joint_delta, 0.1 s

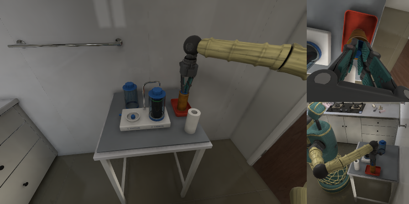R joints 122 48 70 101 -68 -91 -127, 731 -245 166, -1 1 -100, -8 -100 -1, 11. Torso joints 443. Camera 138 -8 507, 81 -7 -58, -9 -100 0

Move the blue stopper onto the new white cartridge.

R502500500498502498499489
